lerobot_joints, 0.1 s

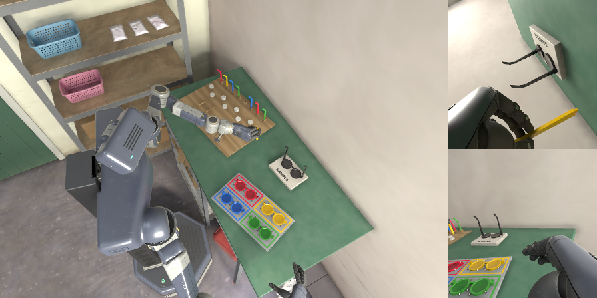R joints 70 63 -54 42 118 -97 -38, 480 -423 130, -10 80 -59, 91 31 27, 96, tips 15 -12 123, 21 106 124, 4 106 125, -13 107 122, -28 104 102. L joints 71 75 -106 106 -14 -20 7, 600 244 148, 92 31 -25, -32 95 1, 2, tips 15 -36 124, 23 -54 125, 6 -52 125, -10 -40 63, -22 -39 57. Torso joints 577. Base. Camera 214 -544 1274, 14 53 -83, 97 -26 0
{"right_j1.pos": 70.3, "right_j2.pos": 63.0, "right_j3.pos": -54.0, "right_j4.pos": 42.5, "right_j5.pos": 118.3, "right_j6.pos": -97.5, "right_j7.pos": -37.9, "right_grip.pos": 100, "right_thumb_x.pos": 14.9, "right_thumb_y.pos": -12.0, "right_thumb_z.pos": 123.1, "right_index_x.pos": 21.1, "right_index_y.pos": 105.6, "right_index_z.pos": 124.2, "right_middle_x.pos": 3.9, "right_middle_y.pos": 106.3, "right_middle_z.pos": 125.3, "right_ring_x.pos": -12.5, "right_ring_y.pos": 106.7, "right_ring_z.pos": 121.6, "right_little_x.pos": -28.2, "right_little_y.pos": 104.4, "right_little_z.pos": 102.2, "left_j1.pos": 70.8, "left_j2.pos": 74.7, "left_j3.pos": -105.8, "left_j4.pos": 106.0, "left_j5.pos": -13.9, "left_j6.pos": -19.5, "left_j7.pos": 6.8, "left_grip.pos": 2, "left_thumb_x.pos": 15.0, "left_thumb_y.pos": -35.9, "left_thumb_z.pos": 124.1, "left_index_x.pos": 23.3, "left_index_y.pos": -54.0, "left_index_z.pos": 125.3, "left_middle_x.pos": 6.4, "left_middle_y.pos": -52.4, "left_middle_z.pos": 125.2, "left_ring_x.pos": -9.8, "left_ring_y.pos": -40.4, "left_ring_z.pos": 62.8, "left_little_x.pos": -21.7, "left_little_y.pos": -39.3, "left_little_z.pos": 56.9, "t1.pos": 577.3, "forward.pos": 0.0, "left.pos": 0.0, "turn_left.pos": 0.0}

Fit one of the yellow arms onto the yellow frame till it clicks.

{"right_j1.pos": 70.3, "right_j2.pos": 63.0, "right_j3.pos": -54.0, "right_j4.pos": 42.5, "right_j5.pos": 118.3, "right_j6.pos": -97.5, "right_j7.pos": -37.9, "right_grip.pos": 100, "right_thumb_x.pos": 14.9, "right_thumb_y.pos": -12.0, "right_thumb_z.pos": 123.1, "right_index_x.pos": 21.1, "right_index_y.pos": 105.6, "right_index_z.pos": 124.3, "right_middle_x.pos": 3.9, "right_middle_y.pos": 106.3, "right_middle_z.pos": 125.3, "right_ring_x.pos": -12.6, "right_ring_y.pos": 106.7, "right_ring_z.pos": 121.6, "right_little_x.pos": -28.2, "right_little_y.pos": 104.3, "right_little_z.pos": 102.2, "left_j1.pos": 62.0, "left_j2.pos": 72.4, "left_j3.pos": -105.4, "left_j4.pos": 108.1, "left_j5.pos": -13.2, "left_j6.pos": -31.0, "left_j7.pos": 5.5, "left_grip.pos": 0, "left_thumb_x.pos": 15.3, "left_thumb_y.pos": -39.0, "left_thumb_z.pos": 123.4, "left_index_x.pos": 23.9, "left_index_y.pos": -53.1, "left_index_z.pos": 124.6, "left_middle_x.pos": 6.2, "left_middle_y.pos": -50.3, "left_middle_z.pos": 124.7, "left_ring_x.pos": -9.9, "left_ring_y.pos": -40.5, "left_ring_z.pos": 63.2, "left_little_x.pos": -21.4, "left_little_y.pos": -39.2, "left_little_z.pos": 57.2, "t1.pos": 577.3, "forward.pos": -0.1, "left.pos": -0.1, "turn_left.pos": 0.0}
